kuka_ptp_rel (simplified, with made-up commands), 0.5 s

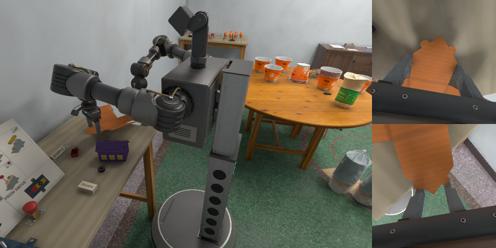R joints 100 30 -118 118 -50 -8 107, 473 -142 32, 11 27 -96, 92 -39 0, 37. L joints 101 7 -113 81 -70 14 51, 570 88 65, 0 0 -100, 92 -39 0, 77. Torso joints 674. Base. Camera -178 820 712, 26 -80 -54, -94 -33 4

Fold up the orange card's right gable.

R: PTP_REL {A1 3.19, A2 -5.72, A3 0.05, A4 -2.67, A5 -5.13, A6 5.56, A7 4.60}
L: PTP_REL {A1 -2.67, A2 -0.97, A3 -2.57, A4 -1.36, A5 2.87, A6 -1.84, A7 -0.01}
L: GRIP(74.0)
